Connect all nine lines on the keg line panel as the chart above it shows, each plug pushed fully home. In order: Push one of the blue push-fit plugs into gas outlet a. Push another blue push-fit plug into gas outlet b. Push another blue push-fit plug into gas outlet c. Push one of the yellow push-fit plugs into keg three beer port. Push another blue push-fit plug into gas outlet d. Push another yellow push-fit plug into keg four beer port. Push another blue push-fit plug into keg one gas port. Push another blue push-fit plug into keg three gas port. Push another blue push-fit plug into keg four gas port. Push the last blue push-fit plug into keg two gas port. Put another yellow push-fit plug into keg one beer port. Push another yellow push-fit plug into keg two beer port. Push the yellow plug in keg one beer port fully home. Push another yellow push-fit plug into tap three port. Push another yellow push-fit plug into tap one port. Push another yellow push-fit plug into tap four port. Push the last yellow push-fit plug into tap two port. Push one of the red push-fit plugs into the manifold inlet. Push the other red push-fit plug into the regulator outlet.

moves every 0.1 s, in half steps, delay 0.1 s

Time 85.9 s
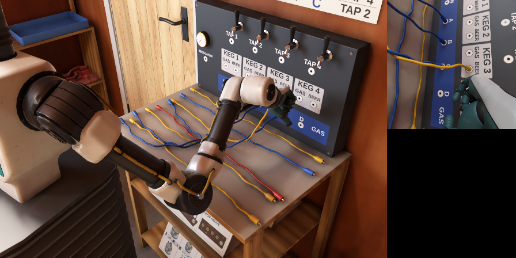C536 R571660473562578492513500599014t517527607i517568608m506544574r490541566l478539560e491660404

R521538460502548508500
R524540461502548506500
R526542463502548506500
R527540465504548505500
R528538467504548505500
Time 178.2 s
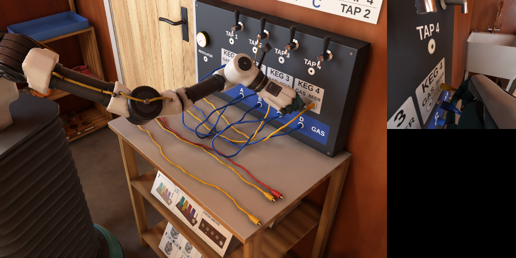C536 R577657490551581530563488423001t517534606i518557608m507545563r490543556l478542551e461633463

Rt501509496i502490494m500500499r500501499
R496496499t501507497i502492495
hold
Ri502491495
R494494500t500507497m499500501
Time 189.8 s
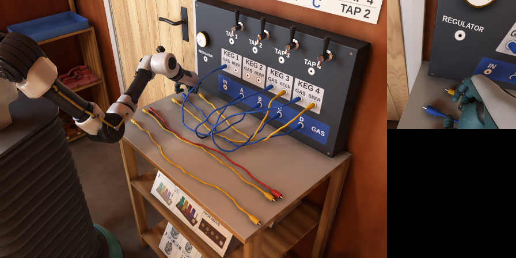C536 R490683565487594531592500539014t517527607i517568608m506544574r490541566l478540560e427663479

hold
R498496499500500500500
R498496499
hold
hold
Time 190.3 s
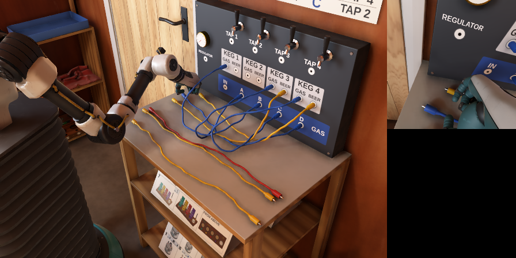C536 R490683565487594531592500539014t517527607i517568608m506544574r490541566l478540560e427663478

hold
R500496500
hold
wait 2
R493512512507494504500
R491530526514486506500
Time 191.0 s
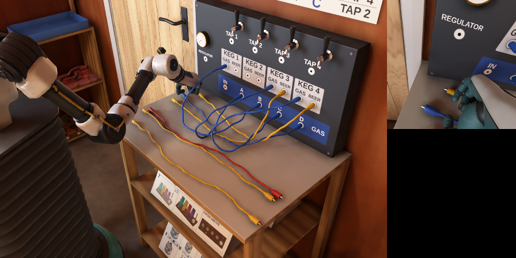C536 R490683566486594532592500540014t517527607i517568608m506544574r490541566l478540560e427663478

R490546534519482509500
R491546532517484507500
R492542521512490505500
R495532510
R496516501
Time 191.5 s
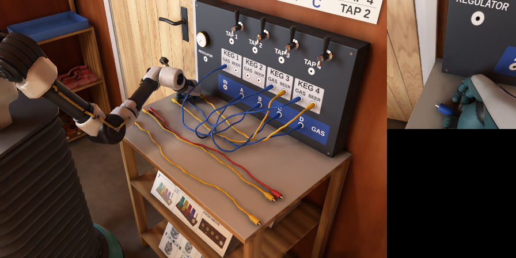C536 R488694572477589540587500550014t517527607i517568608m506544574r490541566l478540560e427663478

hold
hold
R498502499t500504500i501495500
R498500499
Ri500495500
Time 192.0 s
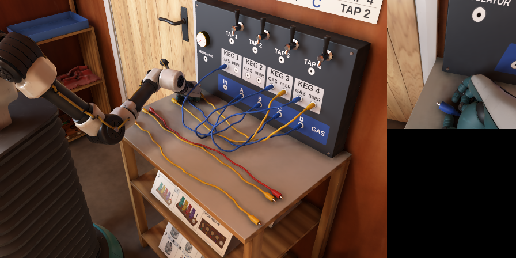C536 R488694572477588541587500550010t518529606i518564608m506544574r490541566l478540560e427663478

Rt499503500i500495500
R496498499i500495500
R496498499t499502500
Rt499503500i500495500
Rt499500500i500499500
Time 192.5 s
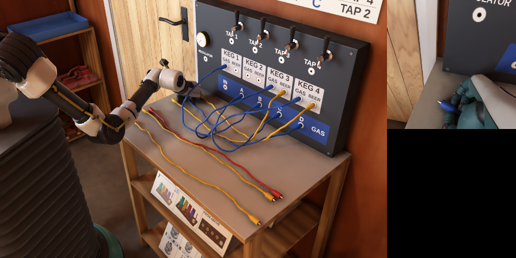C536 R488694573477588541587500550004t518532606i518559608m506544574r490541566l478540560e427663478

Rt500503498i501496497m500500499r500500498l501500499
Rt501506497i502493496m500500497r500500497l501500497
Rt501508496i502492495
Rt500505499i501494498m500500497r500500497l501500497
Rt500502500i500496499m500500497r500500497l501500498
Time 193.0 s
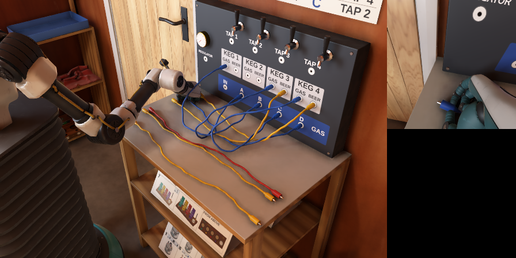C536 R488695572477588541587500549002t518534605i519558607m506544571r490541563l479540557e427663478

Rm500500497l500500498
R495488497t500505498i500494497m500500497r500500497l500500498
R492470494t501508496i502490495m500500497l500500498
R482454480500502500500i502491495m500500497r500501497l500501498
R467446460500506500500t501506497i501493496m500500497l500501498
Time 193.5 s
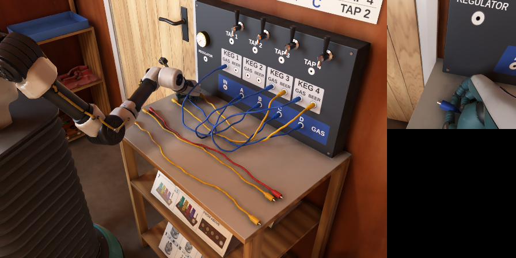C536 R487692572477588541587500549002t518534606i519558608m506544566r490540559l479540554e427663478

R448456432500510500500r500501498
R431470408502514499500t501507496i501491495m500501498r500501498l500501499
R422484392502518499500t501509495i502490494l500501499
R419488384502520501500t501511495i502488493r499501499
R430488385502526501500t502512494i503487492r499501499
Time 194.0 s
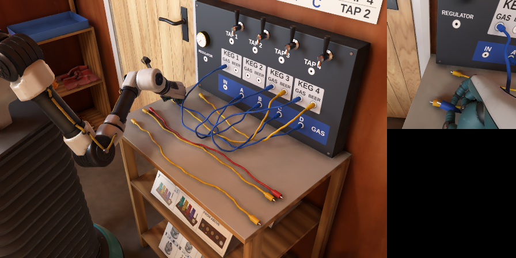C536 R471684549483588544593499537002t518535605i518558608m506545563r490542556l478542551e420669451

R447490386502534501500t501515493i503484491
R473492397500542500500t502516492
R502494416500548500500
R522496433500550500500i503484490
R531498443502550499500
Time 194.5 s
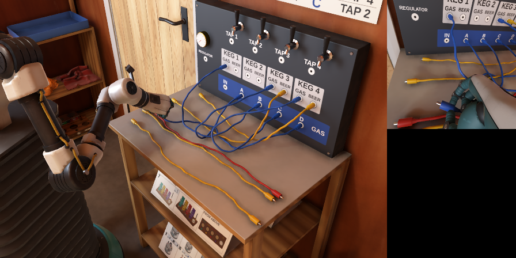C536 R467682526500587549600499503001t517535606i519557608m506545563r490543556l478542551e413668431

R533498444499550498500
R534498446499550498500
R534496448499550498500t502514492i503486491
R535494450499550498500t502516491i503484490
R540480461499550498500
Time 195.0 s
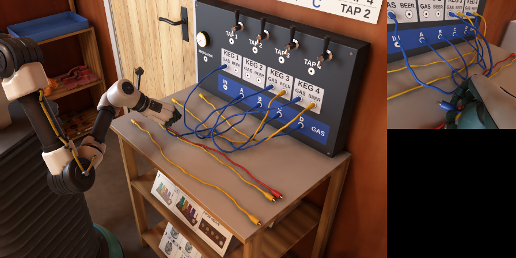C536 R477682513521587545592498462001t517534606i519557608m506545563r490543556l478542551e414666430

R550462479499552498500i503484490
R561440507501548498500
R571420535499542496500
R585410552499536496500
R592416556499528498500t502514492i503485491
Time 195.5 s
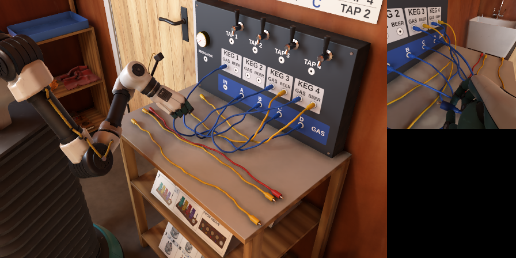C536 R491670513537586535573497432001t517535606i519557608m506545563r490543556l478542551e423667446

R605432550499520498500t502510495i502489494m500501499l500500499
R617446542501512496500t502511494
R621460535t502513493i503487492
R622470530t501515492i503485490
R609482530t502516491i504484489
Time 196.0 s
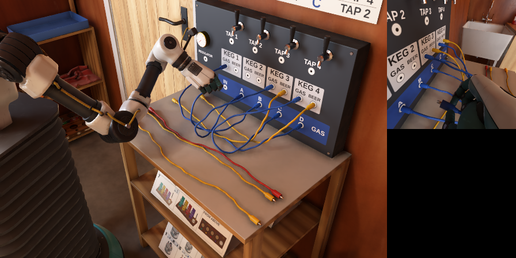C536 R519656524542585530564496423002t518534606i518557608m506546562r490543556l478542550e439657472

R591496531m500499501l501500501
R568506532
R549510531501500496500t501516492
R530508524
R512506513
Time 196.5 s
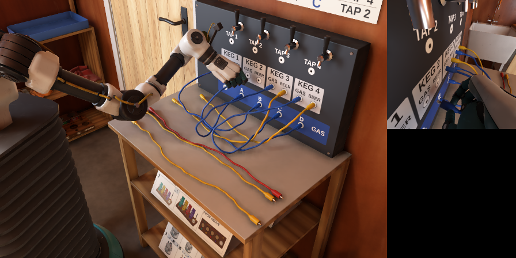C536 R539657533543585530563495423001t518535605i518557608m506545563r490543556l478542551e446645487

Rt501514493i503486491
R498496499t501509496i502489494m500501499r500501499l500500499
Rt500507497i501492496
hold
Ri502492495
